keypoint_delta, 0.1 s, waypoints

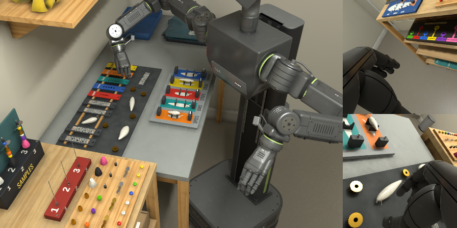R -222 1027 1408, 3 100 3, 32 2 -95, 21, tips 13 16 104, 13 63 105, 6 37 62, -9 34 55, -18 33 50. L 216 890 699, 0 100 0, 70 0 71, 81, tips 13 10 103, 18 -89 104, 3 -90 105, -11 -90 102, -24 -88 86. Base. Camera 1963, -1 67 74, 100 2 0

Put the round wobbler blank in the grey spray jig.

R479503474501500495498500503t500500500i500500500m500500500r500500499l501500499 L499500500 B500500500
